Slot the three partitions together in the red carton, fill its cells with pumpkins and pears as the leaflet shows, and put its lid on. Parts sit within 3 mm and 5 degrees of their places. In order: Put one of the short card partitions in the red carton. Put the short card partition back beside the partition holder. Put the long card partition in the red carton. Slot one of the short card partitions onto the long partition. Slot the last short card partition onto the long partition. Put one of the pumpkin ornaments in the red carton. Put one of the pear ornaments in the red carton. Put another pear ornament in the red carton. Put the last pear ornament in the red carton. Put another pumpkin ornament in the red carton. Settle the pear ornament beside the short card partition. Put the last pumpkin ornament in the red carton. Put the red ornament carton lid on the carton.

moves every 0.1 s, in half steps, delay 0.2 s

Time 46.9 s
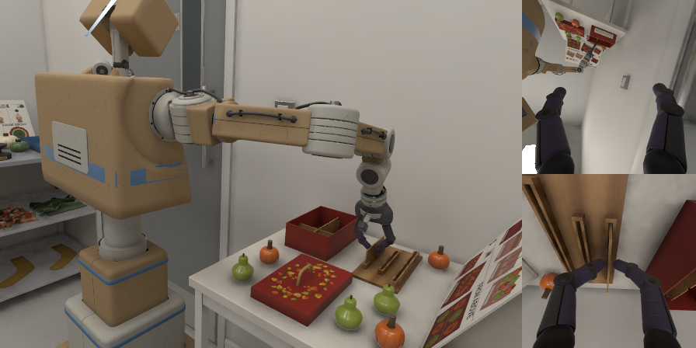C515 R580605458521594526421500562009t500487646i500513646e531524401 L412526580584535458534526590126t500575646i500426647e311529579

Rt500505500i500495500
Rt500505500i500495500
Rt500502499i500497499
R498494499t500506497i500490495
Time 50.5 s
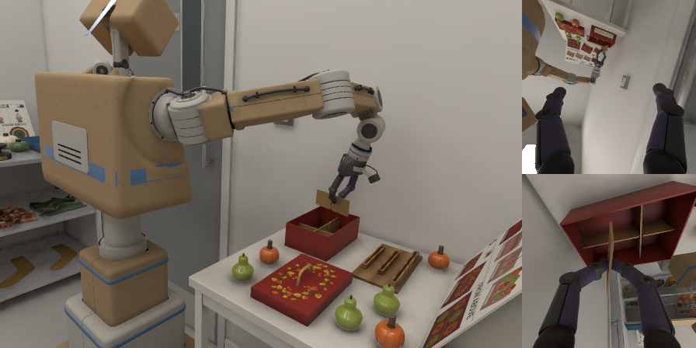C515 R561586492475593525420494441000t500493645i500507646e537509441 L412526580584535458534526590126t500575646i500426647e311529579

R498524496500486500500
R499516497500472500500
R500510500500462500500
R499508502500464500500
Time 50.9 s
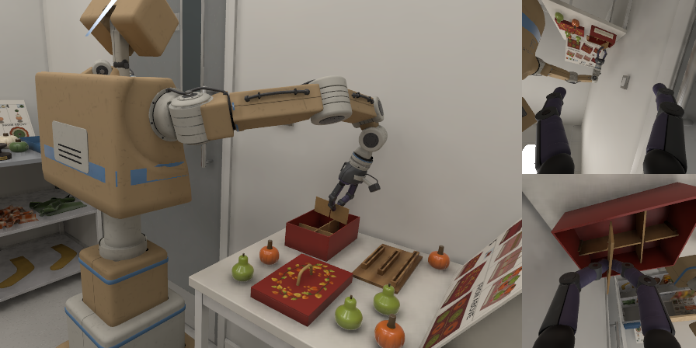C515 R561591492471593522424492435000t500493645i500507646e536512447 L412526580584535458534526590126t500575646i500426647e311529579

R498508499501478498500
R498512496
R497520494
R498522496500500500500
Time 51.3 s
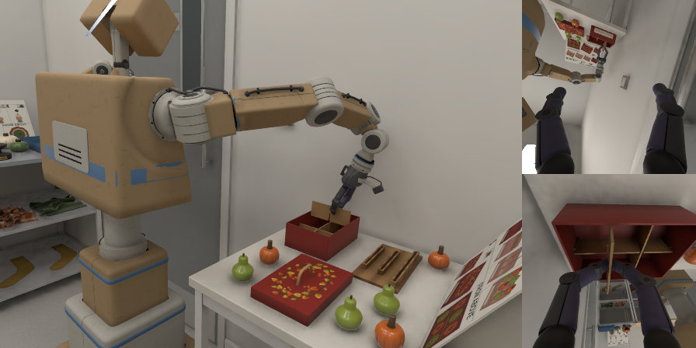C515 R561594493468593516439492421000t500493645i500507646e535513455 L412526581584535458534526590126t500575646i500426647e311529579

R498514499
hold
hold
hold
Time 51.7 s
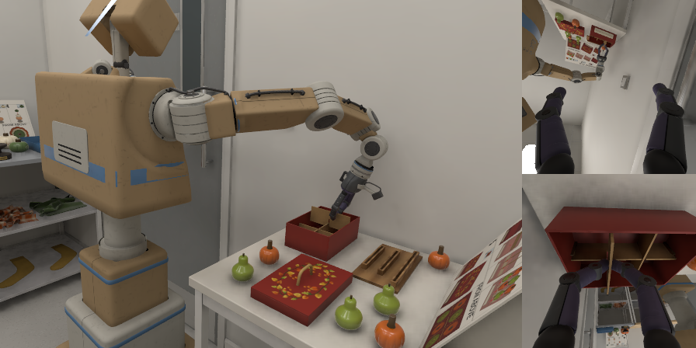C515 R561598493467593516439492421000t500493645i500507646e535516455 L412526581584535458534526590126t500575646i500426647e311529579

R496510495
R496524495
R498532496
R499532497
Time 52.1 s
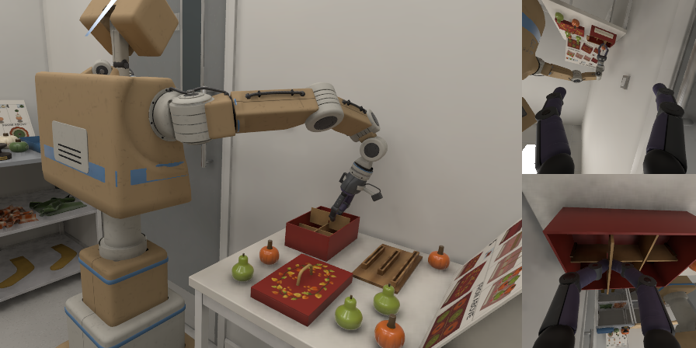C515 R561600493467593516439492421000t500493645i500507646e535517455 L412526581584535458534526590126t500575646i500426647e311529579

R498526496
R497518498t500509496i500486494
R497508498t500503499i500495498
Rt500499500i500501500
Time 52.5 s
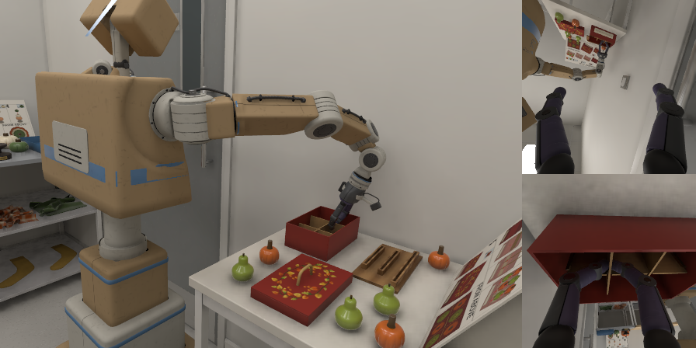C515 R561606493467593516439492421000t500493645i500508646e535521455 L412526581584535458534526590126t500575646i500426647e311529579

Rt500497500i500503500
Rt500495500i500505500
Rt500493500i500506500
Ri500504500
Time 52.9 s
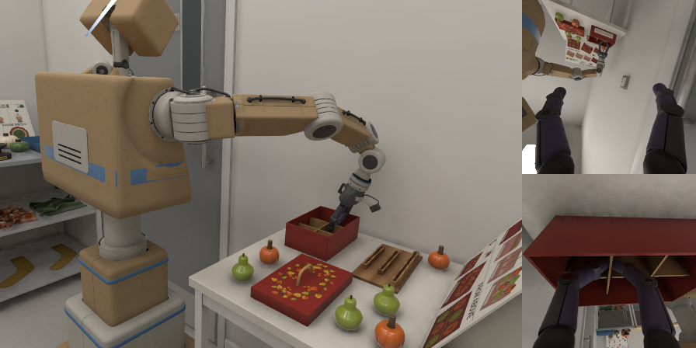C515 R561607493468593516439492421004t500490646i500511646e535521455 L412526581584535458534526590126t500575646i500426647e311529579

Rt500497500
hold
hold
R498476496
R498452496
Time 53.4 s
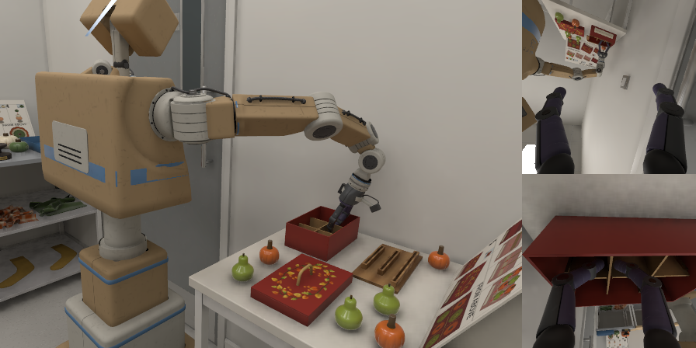C515 R561607493468593516439492421013t500485646i500514646e535521455 L412526581584535458534526590126t500575646i500426647e311529579

R498430496
R503420495500496496500
R517426487497484480500
R533446475493470464500t500494500i500506500
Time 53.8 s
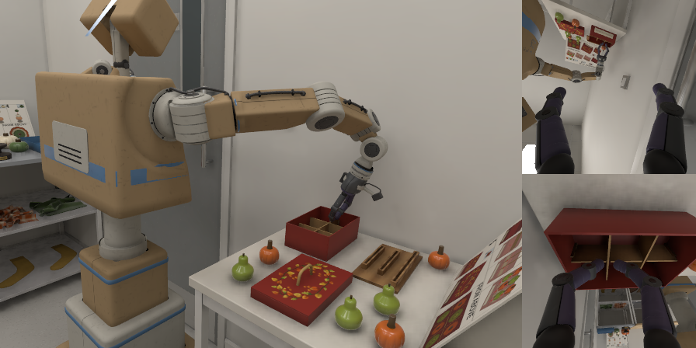C515 R562594492469594516439494421013t500485646i500514646e535513453 L412526581584535458534526590126t500575646i500426647e311529579

R544472467490460453500
R553492463489454446500
R555502464490452444500e507496444
R560504463491452442500e510512434
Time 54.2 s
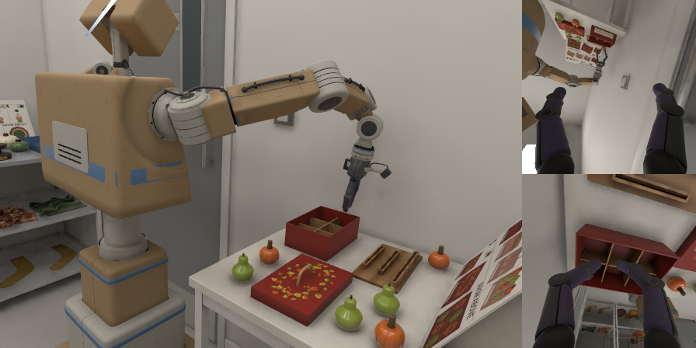C515 R570587487492599507458503409023t500480646i500519646e535504448 L412526581584535458534526590126t500575646i500426647e311529579

R568506458491454442500e511526432
R578506452492454445500e508536424
R588508446493460452500e506550428
R595510441493468459500e500552431
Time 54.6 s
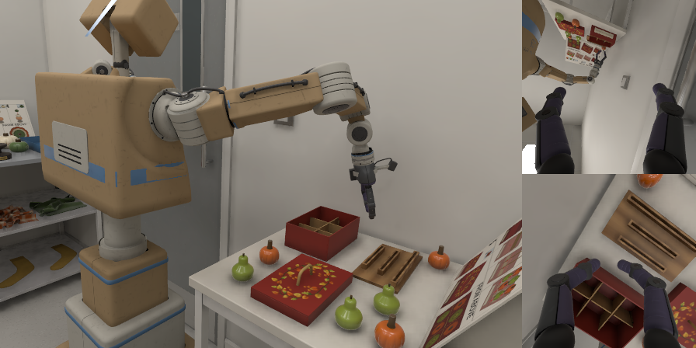C515 R587588478535594506498507400025t500479646i500520646e537507430 L412526581584535458534526590126t500575646i500426647e311529579

R597510438494478469500e498544451
R599508439497484477500e498530471
R594506443499490486500e502520497
R587506448e506514522
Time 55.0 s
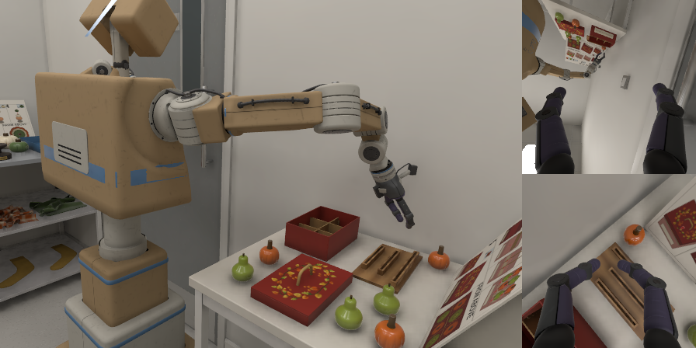C515 R608590467553584510518501402025t500479646i500520646e537516420 L412526580584535458534526590126t500575646i500426647e311529579

R567504460500498496500
R546500471
R523498483
hold
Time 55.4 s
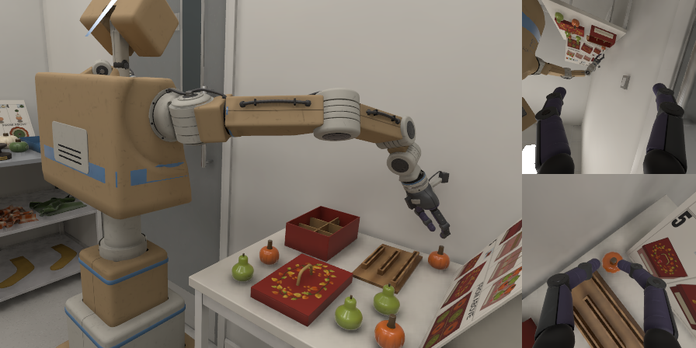C515 R623592458556582512520500402025t500479646i500520646e538518424 L412526581584535458534526590126t500575646i500426647e311529579

hold
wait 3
R497498501
hold
hold
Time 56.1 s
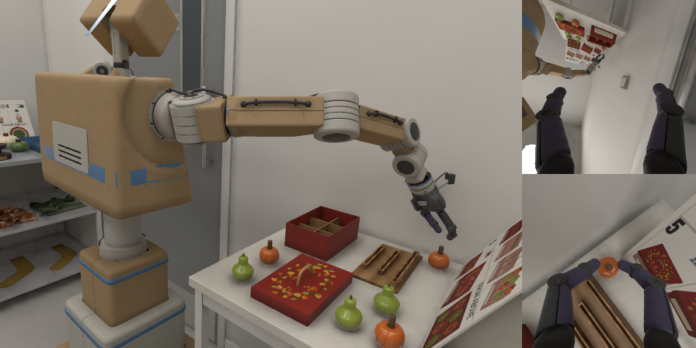C515 R624592458556582512520500402025t500479646i500520646e538519424 L412526580584535458534526590126t500575646i500426647e311529579

R498496499
hold
R498500499
R498510499
R498522499
R497532498
R498532499t500504500i500496500
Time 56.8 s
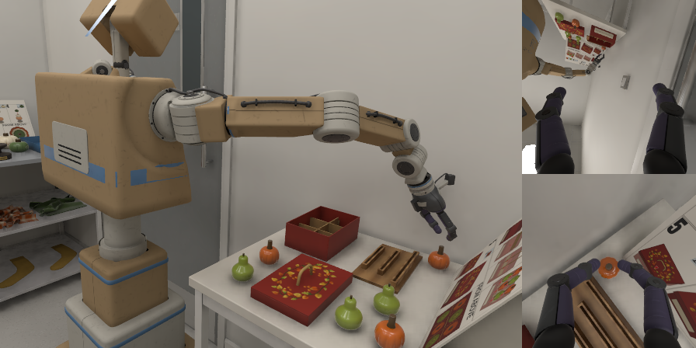C515 R624593458556582512520500402025t500479646i500520646e538519425 L412526580584535458534526590126t500575646i500426647e311529579

R499530497
R498524496t500504500i500496500
R497512498t500504500i500496500
Rt500504500i500496500
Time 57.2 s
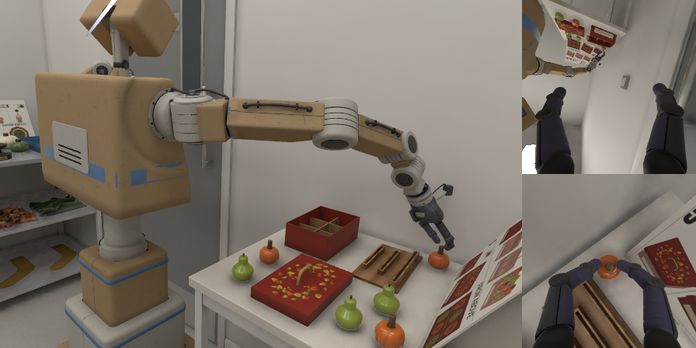C515 R625601458556582511520500402019t500482646i500517646e538524427 L412526580584535458534526590126t500575646i500426647e311529579

Rt500504500i500496500
R497498498t500504500i500496500
Rt500504500i500496500
Rt500501500i500497499
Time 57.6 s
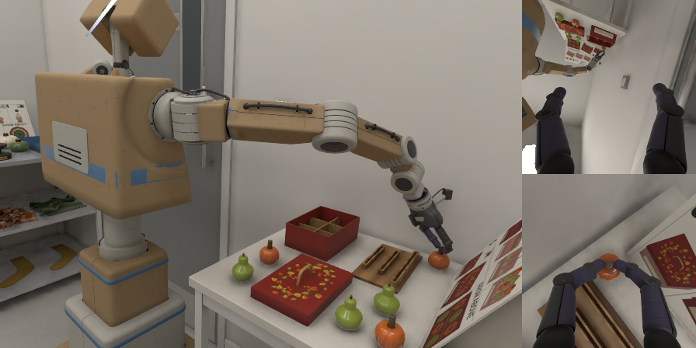C515 R625602458556582512520500402011t500487646i500514646e538524427 L412526580584535458534526590126t500575646i500426647e311529579

R498494499t500504498i500492497
R498478499t500507496i500488494
R498456499t500508496
R496430500t500509497i500487495
R493414501
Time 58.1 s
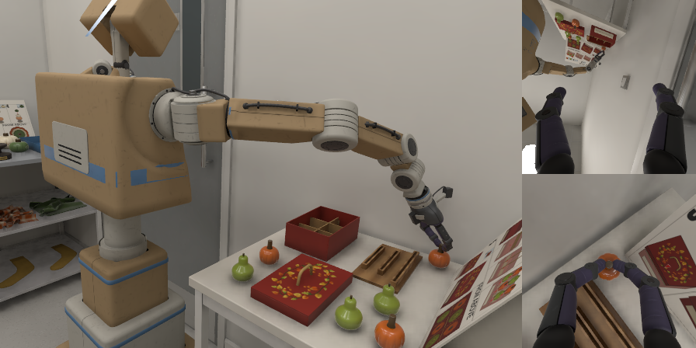C515 R625600458556582512520500402007t500488645i500512646e538523426 L412526580584535458534526590126t500575646i500426647e311529579

R480412511500498500500t500508497
R464422523500496500500
R438446541498494499500
R418470555498492499500
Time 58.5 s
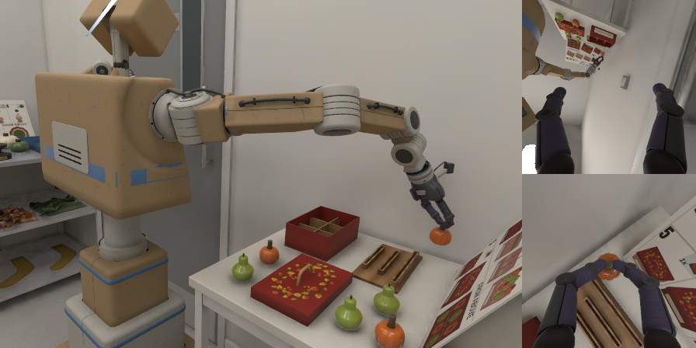C515 R621581460556582513522500402007t500488646i500512646e537514421 L412526580584535458534526590126t500575646i500426647e311529579

R407486562498490499500
R406492564500490500500
R406496564499490502500
R406498564497490501500e502482524
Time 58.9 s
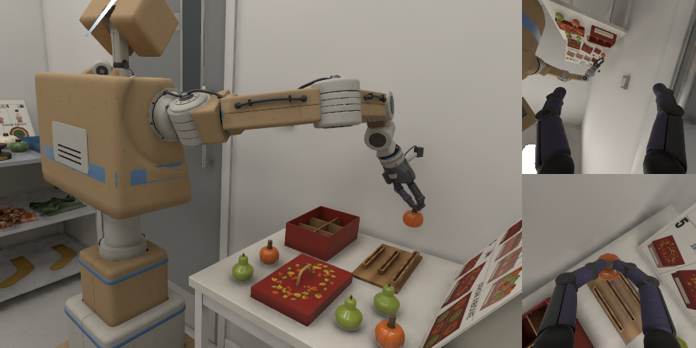C515 R605578471557581515527499404007t500488646i500512646e536512417 L412526580584535458534526590126t500575646i500426647e311529579

R405498566497490501500e503476536
R405496566500490500500
R408498561499490502500
R417498554499492502500
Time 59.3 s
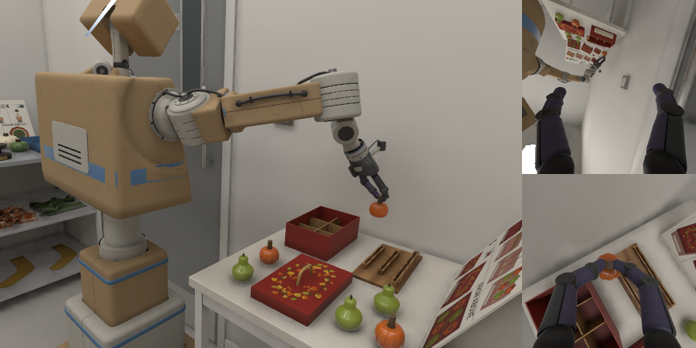C515 R586577485556581518534498406007t500488646i500512646e536509420 L412526580584535458534526590126t500575646i500426647e311529579

R434500543499494502500
R455498530500494500500
R475498516
hold
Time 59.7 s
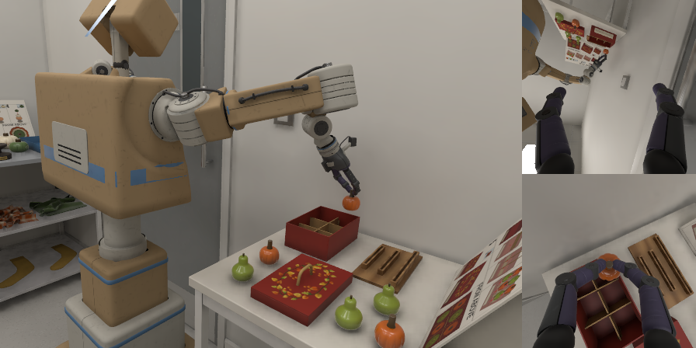C515 R570577496555580521539497408007t500488646i500512646e536505431 L412526581584535458534526590126t500575646i500426647e311529579

R497498498499500502500
R499498497
hold
R499500497
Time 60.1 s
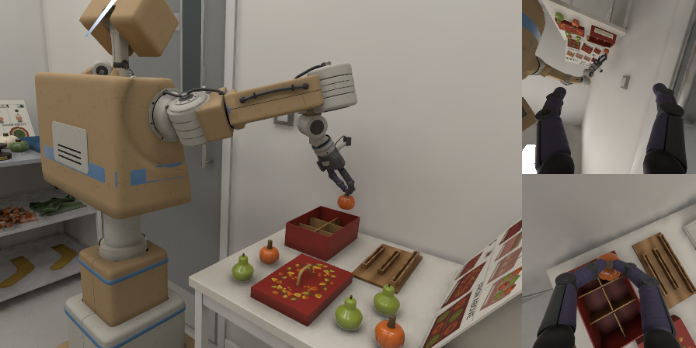C515 R568577497555581521540497408007t500488646i500512646e536505432 L412526581584535458534526590126t500575646i500426647e311529579

R499512497
R501528498
R501544498
R498552499
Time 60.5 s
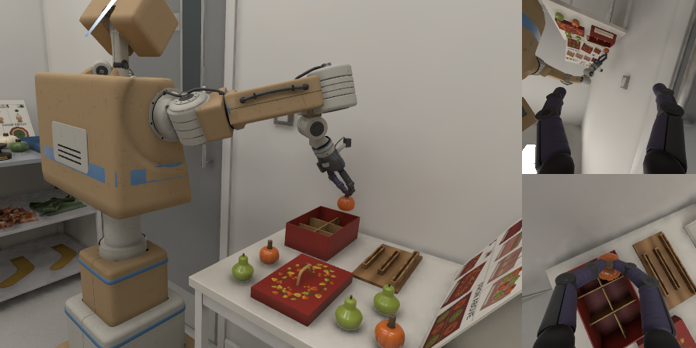C515 R569579497555581521540497408007t500488646i500512646e536505432 L412526581584535458534526590126t500575646i500426647e311529579

R498556499
R499554497e505524512
R499550497e503518511
R499546497e504524509
